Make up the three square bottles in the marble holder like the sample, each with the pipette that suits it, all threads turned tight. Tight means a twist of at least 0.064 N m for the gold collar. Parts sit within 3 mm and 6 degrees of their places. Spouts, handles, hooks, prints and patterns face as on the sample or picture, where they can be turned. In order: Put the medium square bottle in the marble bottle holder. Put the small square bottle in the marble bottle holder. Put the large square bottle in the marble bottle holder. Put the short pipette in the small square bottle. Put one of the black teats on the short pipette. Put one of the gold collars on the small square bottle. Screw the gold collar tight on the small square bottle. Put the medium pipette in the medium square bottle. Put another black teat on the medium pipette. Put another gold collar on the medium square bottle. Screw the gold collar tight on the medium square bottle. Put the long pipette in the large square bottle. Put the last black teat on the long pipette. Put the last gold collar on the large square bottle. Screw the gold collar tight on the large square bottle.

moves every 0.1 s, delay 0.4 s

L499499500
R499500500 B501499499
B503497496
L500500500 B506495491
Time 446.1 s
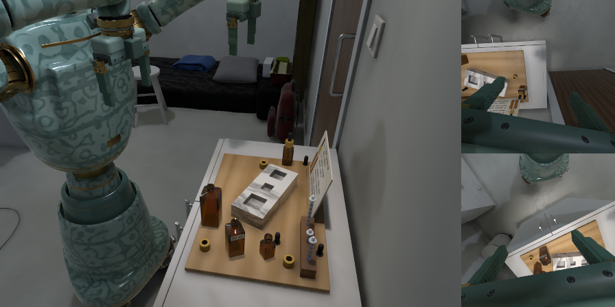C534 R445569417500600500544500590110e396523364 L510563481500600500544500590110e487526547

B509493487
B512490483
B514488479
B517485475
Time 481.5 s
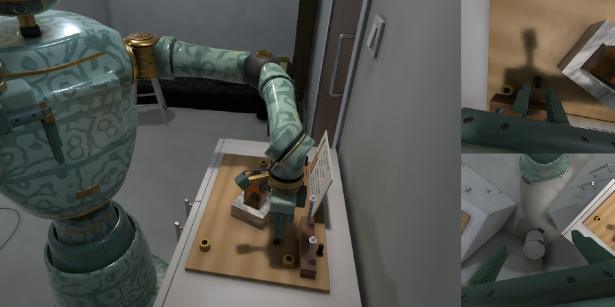C534 R422569344500600500576500566110e356523314 L528632374500600500518500598026e520566445

L500504500499499500474
hold
L499500500500500500500
hold
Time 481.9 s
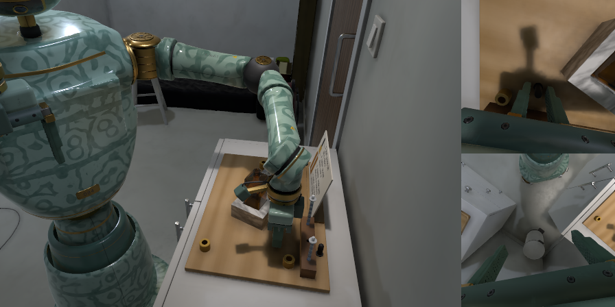C534 R422569344500600500576500566110e356523314 L528640374500600500517500598025e520569444

L500497501
L500485501
L500470501
L500454503
L499445508
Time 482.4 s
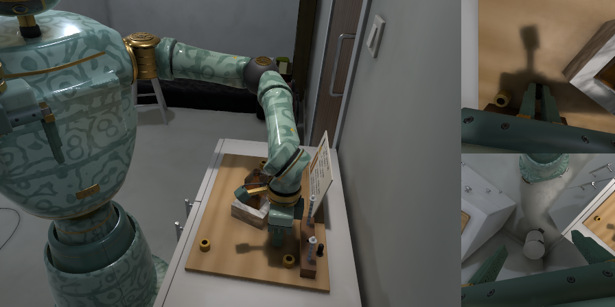C534 R422569344500600500576500566110e356523314 L528639374500600500517500599011e520569444

L499447523
L499454540
L498466553
L497477559
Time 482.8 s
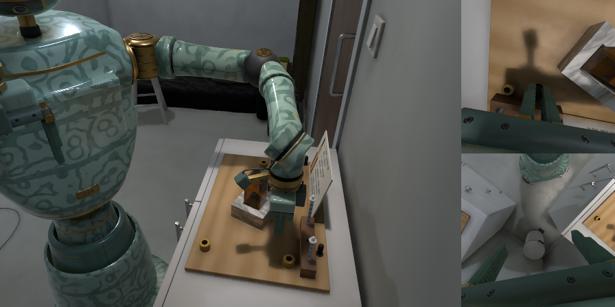C534 R422569344500600500576500566110e356523314 L528625375500600499517501599011e521560448

L497493558
L497507551
L498518533
L499522515
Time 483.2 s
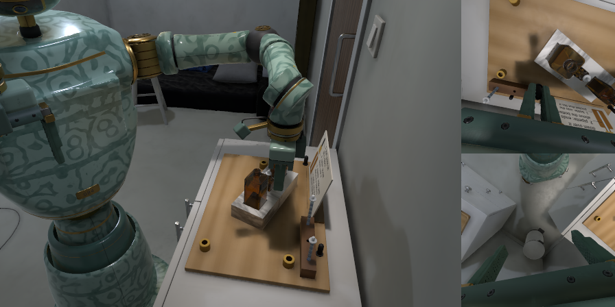C534 R422569344500600500576500566110e356523314 L527606396501600499517501599011e521553468

L500515504
hold
hold
hold
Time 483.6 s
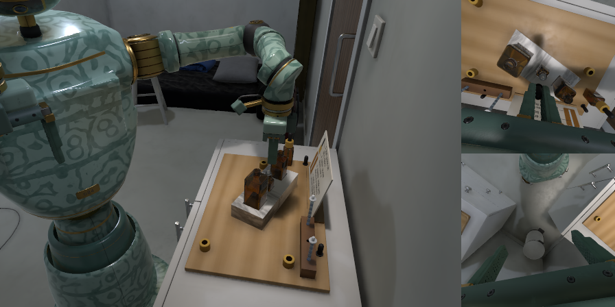C534 R422569344500600500576500566110e356523314 L526611410500600499517501599011e519557482

L499500501
L498501501
L497502501
L497503501
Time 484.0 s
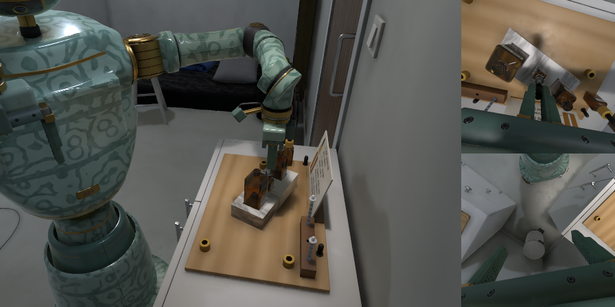C534 R422569344500600500576500566110e356523314 L526613411500600500517500599011e519557483

L498503501
L499504501
L499504501
L499504500
